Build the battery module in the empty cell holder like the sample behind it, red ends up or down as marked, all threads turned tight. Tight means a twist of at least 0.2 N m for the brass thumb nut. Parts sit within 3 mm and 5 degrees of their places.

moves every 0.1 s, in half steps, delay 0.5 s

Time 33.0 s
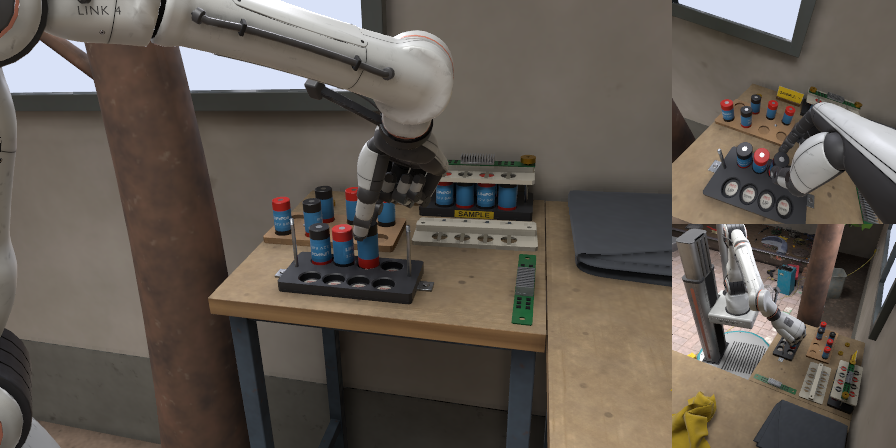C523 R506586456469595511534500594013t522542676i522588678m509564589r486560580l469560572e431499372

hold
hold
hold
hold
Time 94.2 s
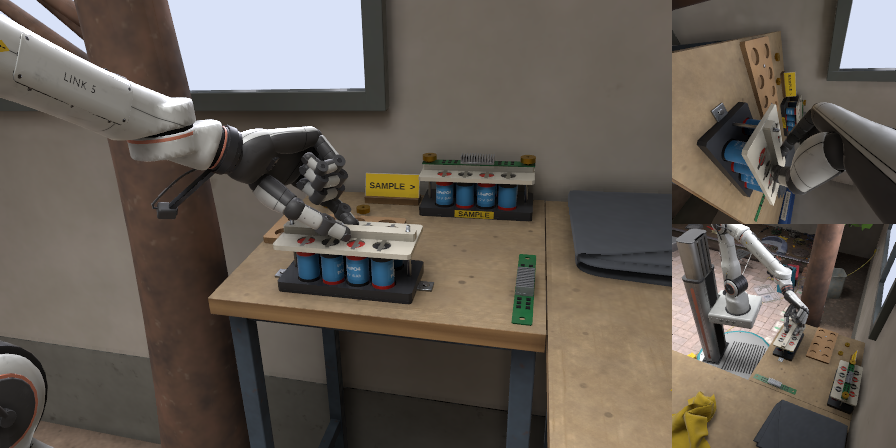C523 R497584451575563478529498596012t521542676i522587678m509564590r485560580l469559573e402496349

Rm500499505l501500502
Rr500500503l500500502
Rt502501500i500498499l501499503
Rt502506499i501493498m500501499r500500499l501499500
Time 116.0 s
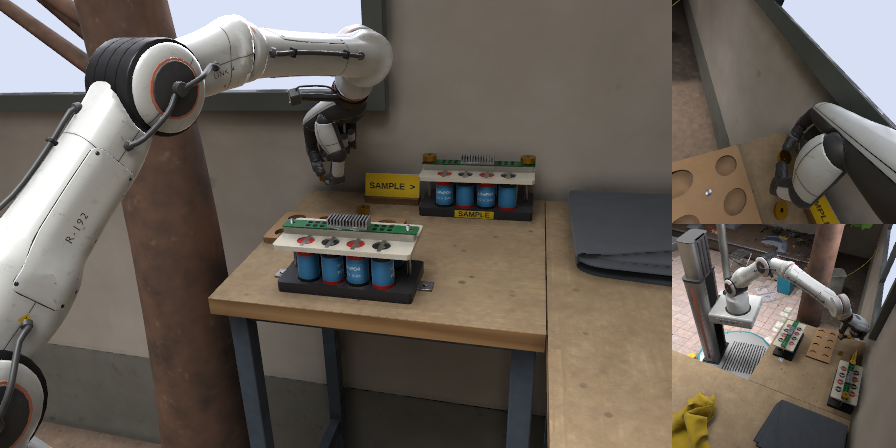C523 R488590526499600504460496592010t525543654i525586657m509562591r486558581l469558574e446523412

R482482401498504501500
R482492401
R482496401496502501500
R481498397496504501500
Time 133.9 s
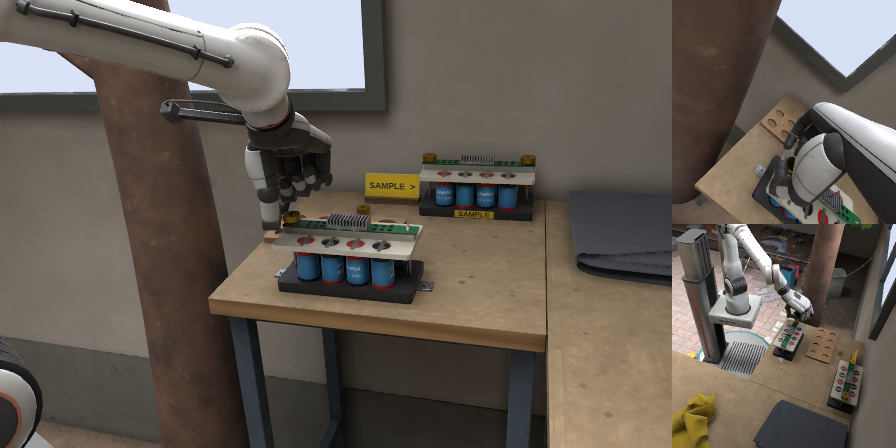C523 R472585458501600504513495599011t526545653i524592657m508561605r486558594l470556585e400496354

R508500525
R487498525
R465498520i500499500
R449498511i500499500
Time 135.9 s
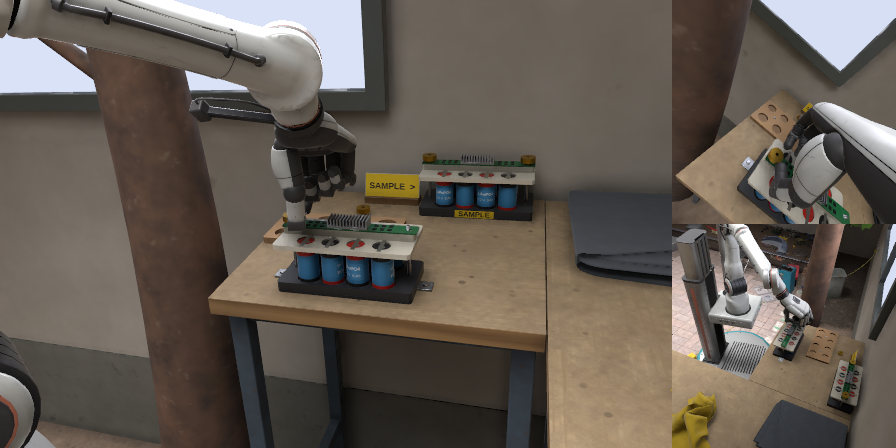C523 R481585459500600504513496599017t522539655i524592657m508561605r486558594l470556585e406495359

R534500476t499499500
R549500488
R549500503
R532500515i500494498
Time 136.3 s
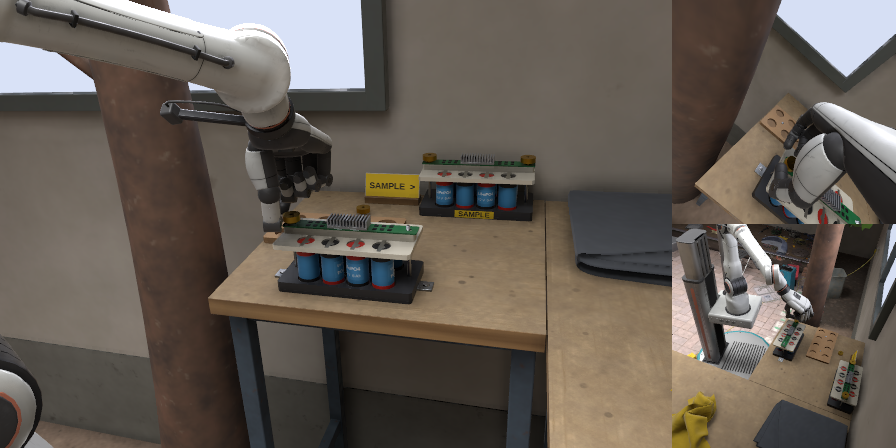C523 R473585458501600504513495599014t525542655i524592657m508561605r486558594l470556585e400496354

R508500525i500497499
R489500525i500499500
R477498514
R473498501
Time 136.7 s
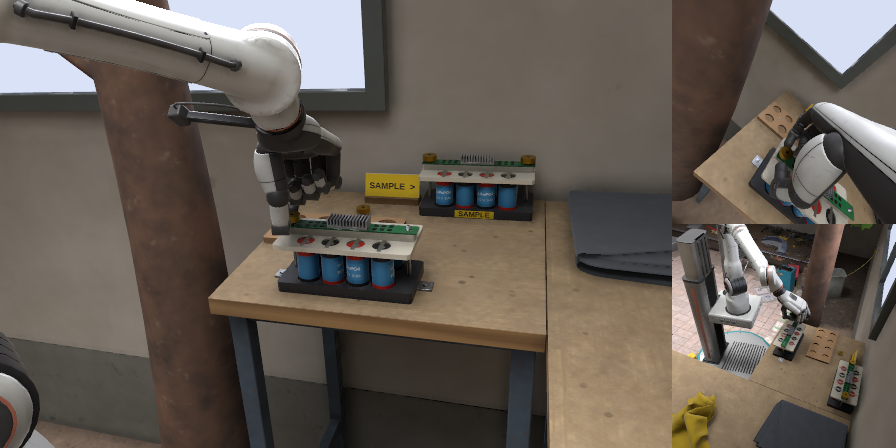C523 R480585455500600504513496599016t524541655i524595658m508562605r486558594l470556585e404495358

R478498497t502502500
R489500499t503503499
Rt503504499
hold
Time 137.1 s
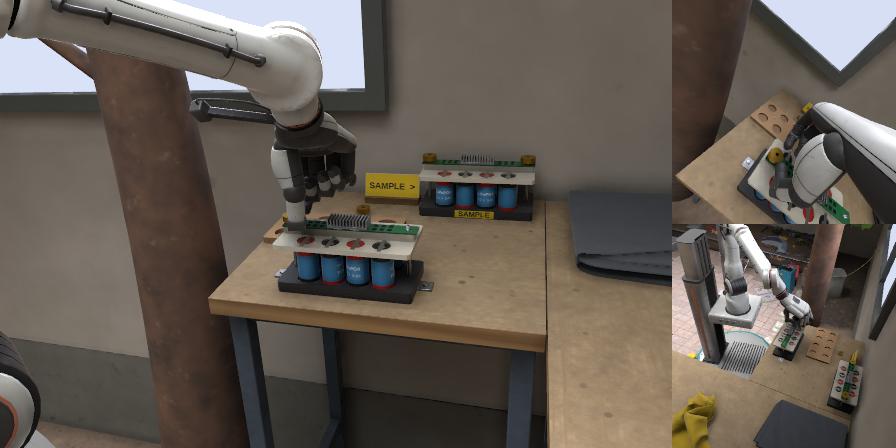C523 R481585459500600504513496599016t523540655i524592657m508561605r486558594l470556585e406495359

Rt503504499
Rt502505499
hold
Rt501505499
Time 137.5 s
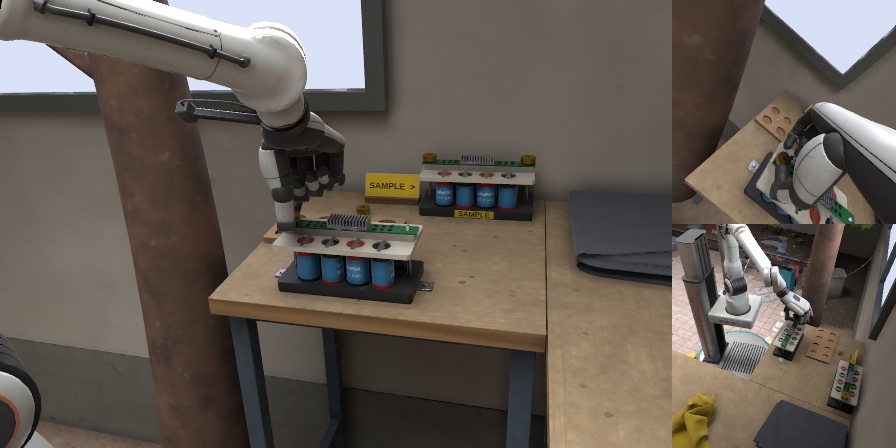C523 R478585459500600504513496599017t523539655i524592657m508561605r486558594l470556585e404495357

Rt501505499
R491498505t501506499
R478498511t501506498
R473500507
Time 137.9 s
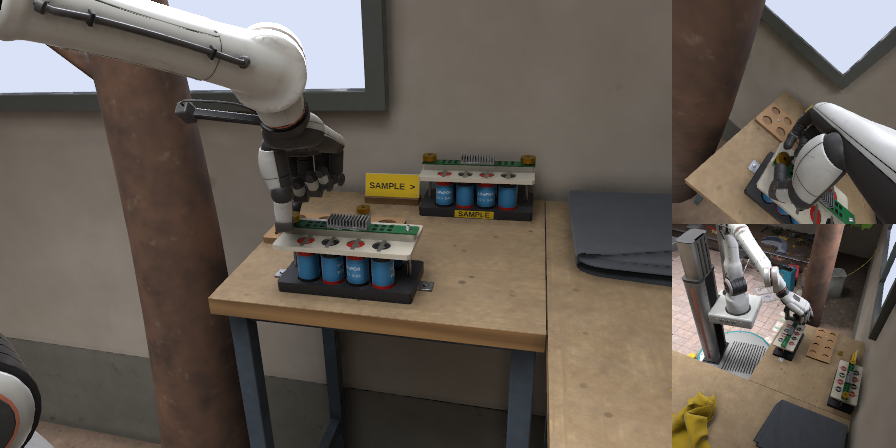C523 R478585458500600504513496599016t525539655i524592657m508561605r486558594l470556585e404495357

R475500494
R489498480
R507498477t499498501
R532500481t499496501
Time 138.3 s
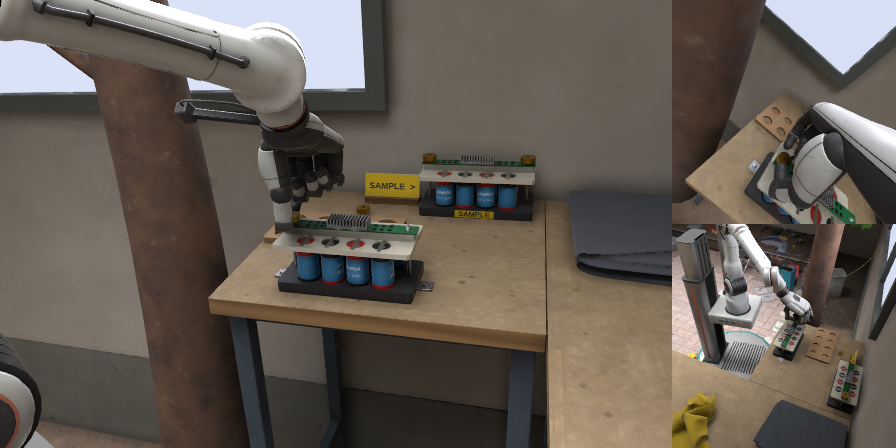C523 R477585459500600504513496599016t525540655i524592657m508561605r486558594l470556585e404495357

R553500487
R547500501
R521502518i500498499
R480500523
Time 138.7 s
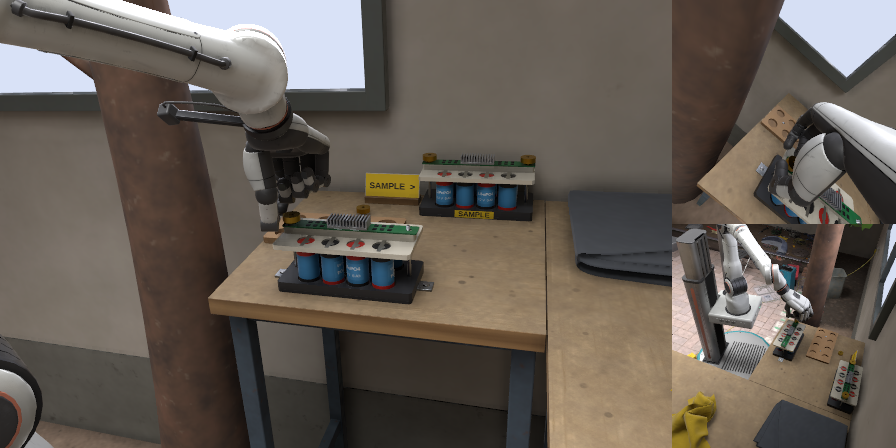C523 R473585457501600505513495599010t526545653i524592657m508561605r486558594l470556585e401496354

R448500515
R453496497
R479498482
R518500477t500501500
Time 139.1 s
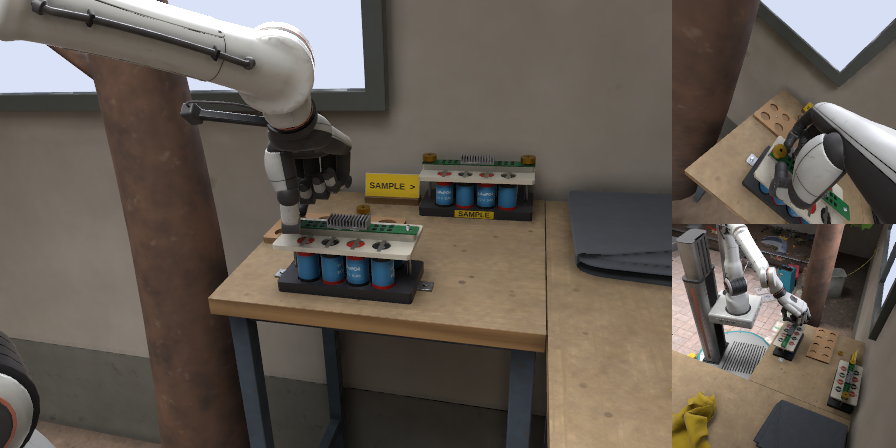C523 R482585456500600504513496599014t525541654i524593657m508561605r486558594l470556585e406495359

R549500484
R546500499
R521500518
R480498523
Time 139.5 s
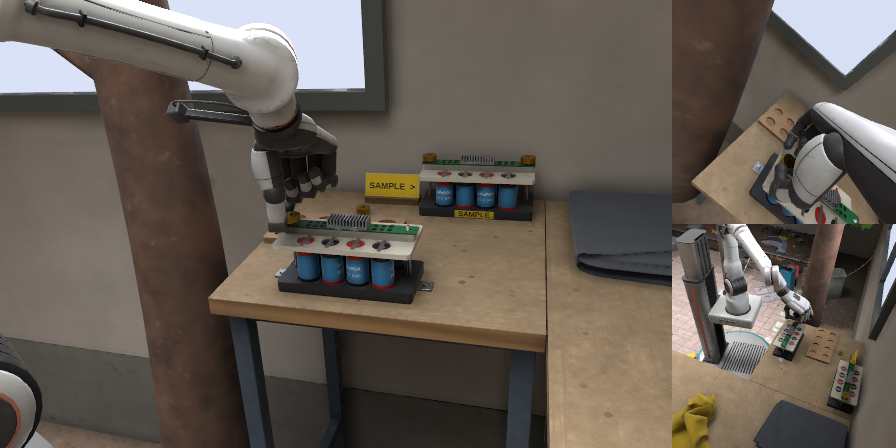C523 R474585457501600504513496599015t525541654i524593657m508561605r486558594l470556585e401496354

R448500515
R451498497
R479498482
R520498477
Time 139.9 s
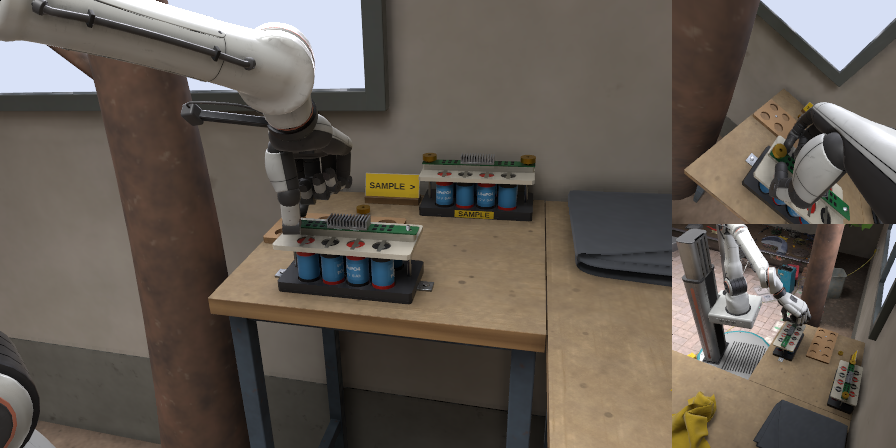C523 R482585456500600504513496599015t524541654i524593657m508561605r486558594l470556585e406495359

R549500484
R544502500
R518502517
R480498523
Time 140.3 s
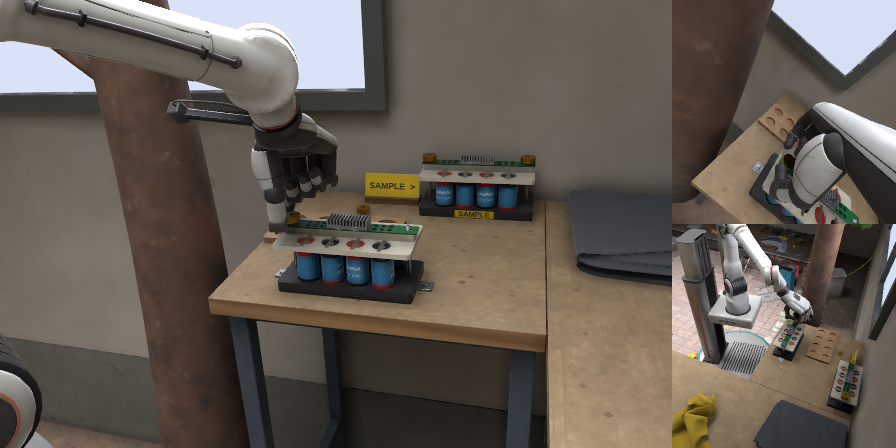C523 R474585458500600504513496599015t524541655i524593657m508561605r486558594l470556585e401496354

R451498516
R453498499t501501500
R479498482
R517500475
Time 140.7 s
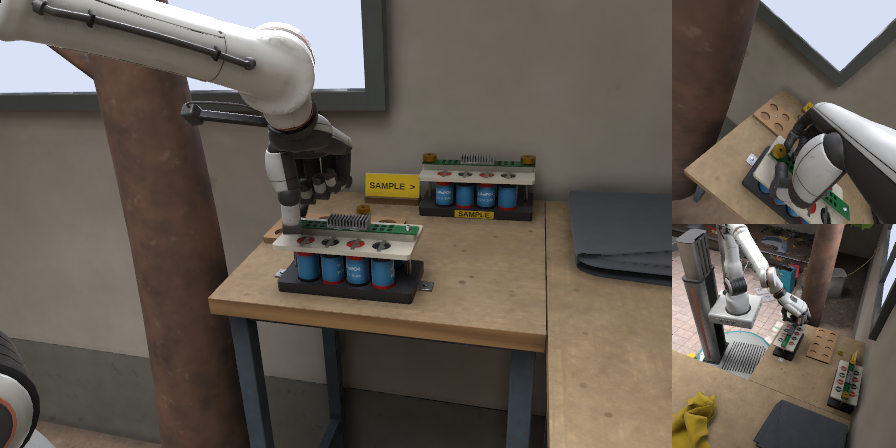C523 R482585456500600504513496599015t524541655i524593657m508561605r486558594l470556585e406495359

R549500482
R546502499
R519500519
R480498523
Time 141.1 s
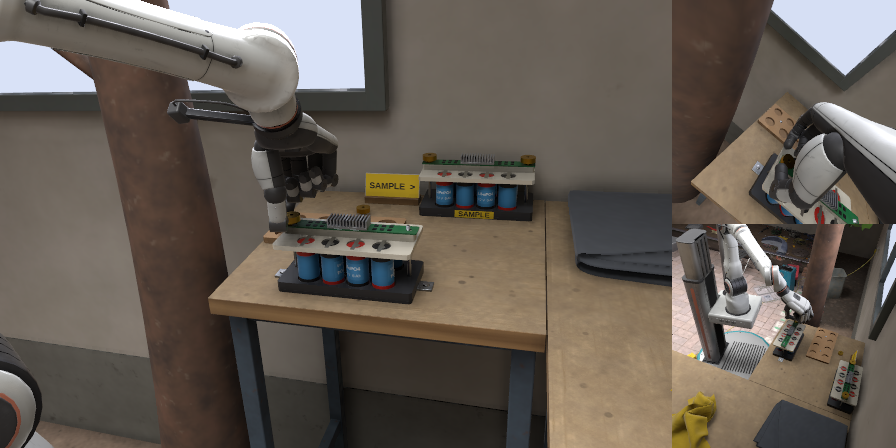C523 R474585458500600504513496599015t524541655i524593657m508561605r486558594l470556585e401496355

R451500516
R453498497
R477498480
R518498477
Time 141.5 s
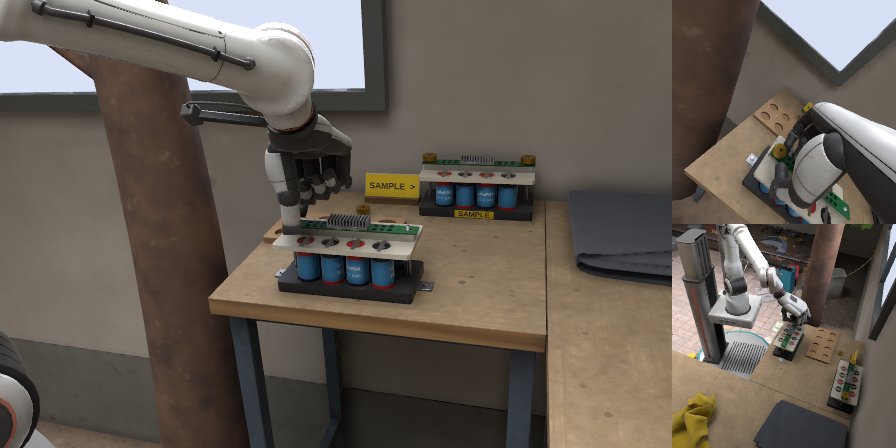C523 R482586456500600504513496599015t524541655i524593657m508561605r486558594l470556585e406495359

R549500484
R547502491
R523502494
hold
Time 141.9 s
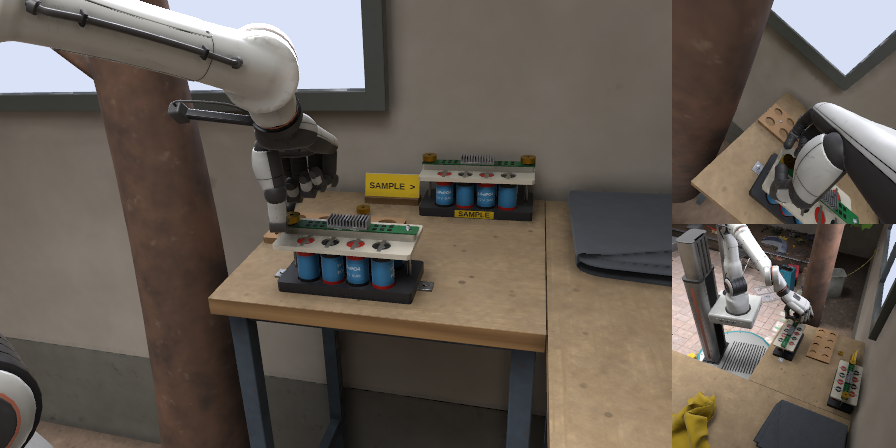C523 R474585457500600504513496599015t524541655i524593657m508561605r486558594l470556585e401496354

hold
R501480502t500496500i500503500
R503462508499496498500
R509462528500486494500
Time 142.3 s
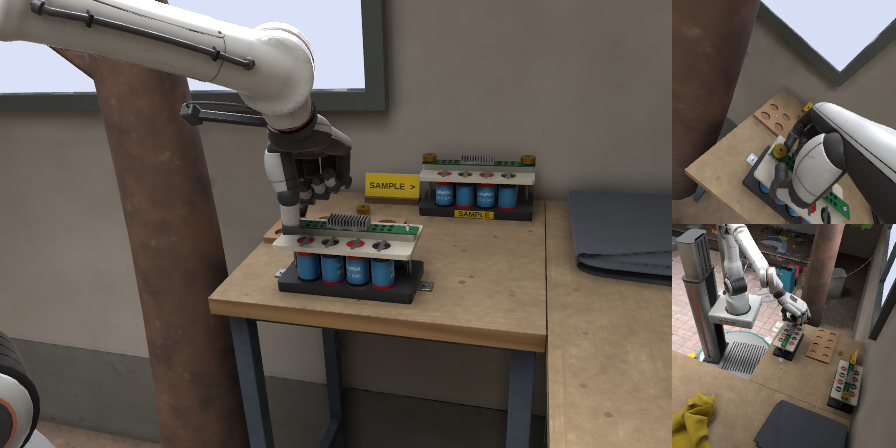C523 R482586455500600504513496599015t524541655i524593657m508561605r486558594l470556585e405495358

R517476551499478492500
R524490568499472490500
R527496575500468487500
R528500577502466487500
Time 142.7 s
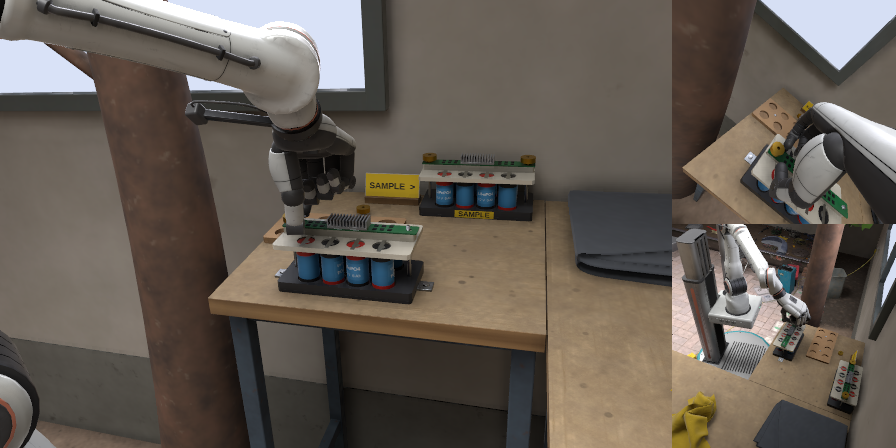C523 R482583455500600504513496599017t524539655i524594657m508561605r486558594l470556585e404495358

R528500579504466486500
R528500579506468487500
R527500575506468487500
R527502575508468487500
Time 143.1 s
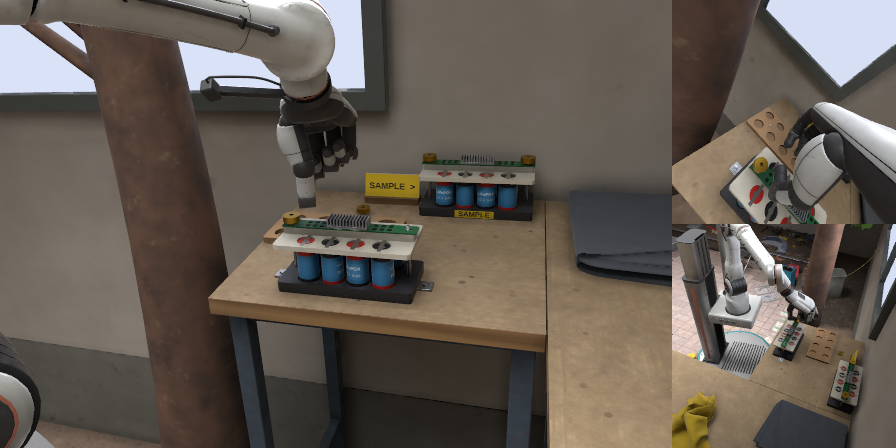C523 R486578467507600504495496600020t524537655i524596657m508562605r486558594l470556585e415496367

R530506577508468487500
R528510573509468489500
R528516573509466489500
R530528570511468488500
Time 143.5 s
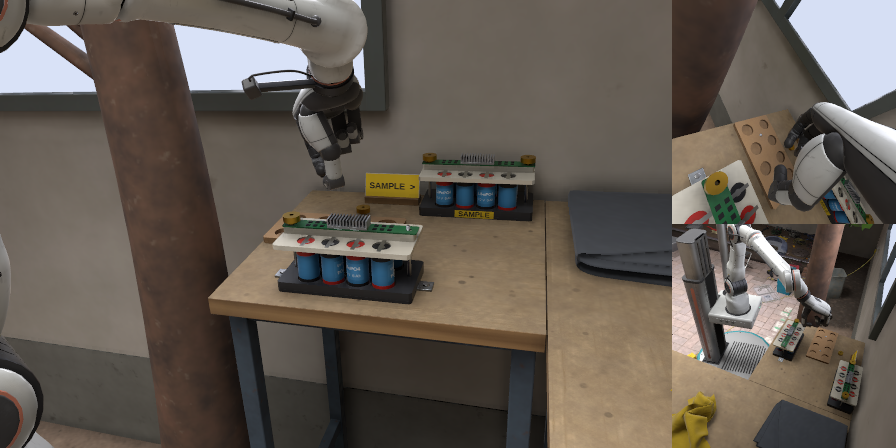C523 R493578485515599508469497595021t524537655i524596657m508562605r486558594l470556585e428500380

R528538566511468488500
R522550554511468490500
R518558541512470492500
R513558525510474492500
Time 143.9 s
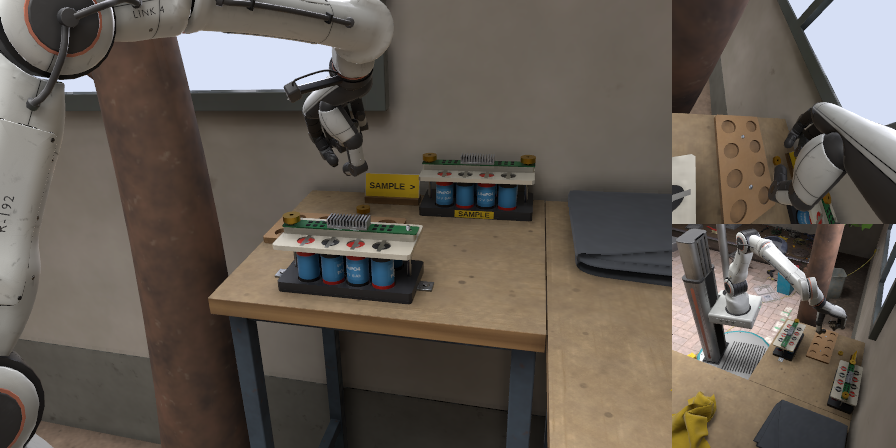C523 R499580502520596517446497584021t524537655i524596657m508562605r486558594l470556585e439508394

R506550513508478493500
R501540504507488496500
R500530500504494499500
R499516498
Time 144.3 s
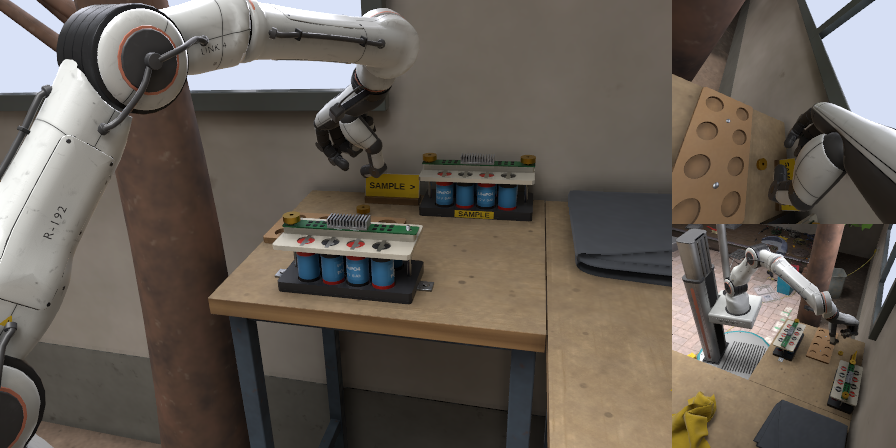C523 R504589516522593528427497568021t524537655i524596657m508562605r486558594l470556585e449520405

R499504498
hold
hold
hold
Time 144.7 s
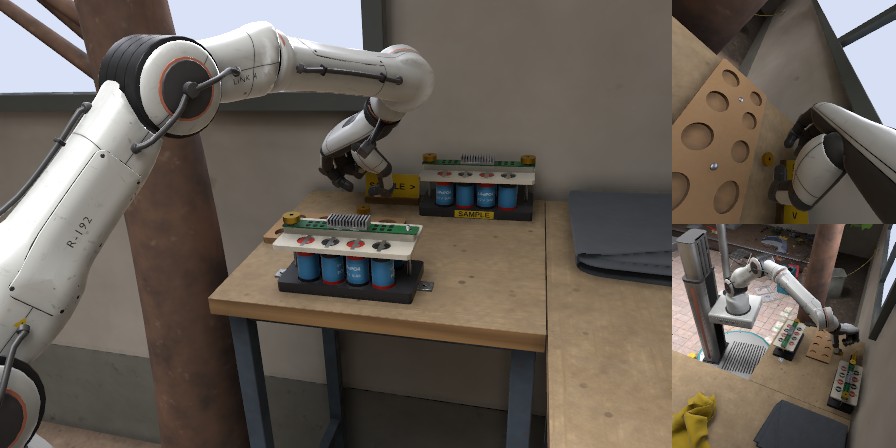C523 R506599520521591536418496557021t524537655i524596657m508562605r486558594l470556585e453525408

hold
R497496497
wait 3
R499512498
R497526499
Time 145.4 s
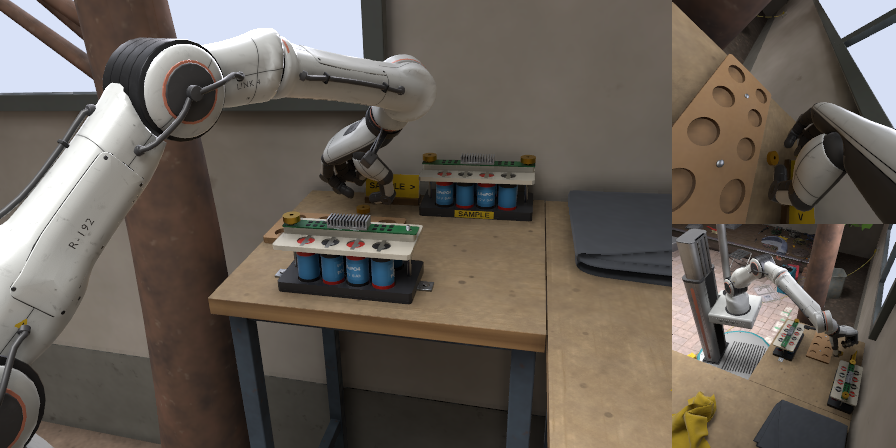C523 R506601520521591537418496557021t524537655i524596657m508562605r486558594l470556585e453525408

R497528499
R497520499
R499510498
R499502498
hold
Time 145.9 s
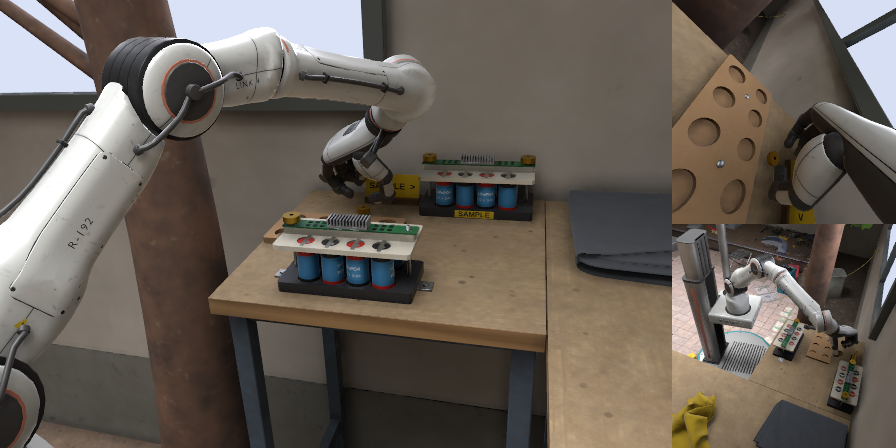C523 R506603520521591536418496557021t524537655i524596657m508562605r486558594l470556585e453525408

hold
Rt500508500i500495500
hold
Ri500495500
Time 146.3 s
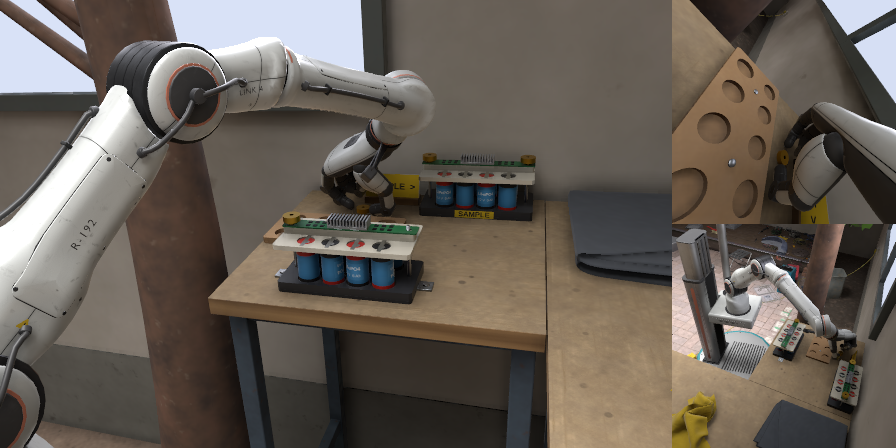C523 R506607520521591537418496557020t524537655i524596657m508562605r486558594l470556585e454526409

Rt500501500i500494500
hold
Rt500495499i500499499
Rt501499499i501498498m500501499r500500499l500500499
Rt501502498i501496497m501500496r500500496l500500496
Rt501507498i501493497m501500495l501500496
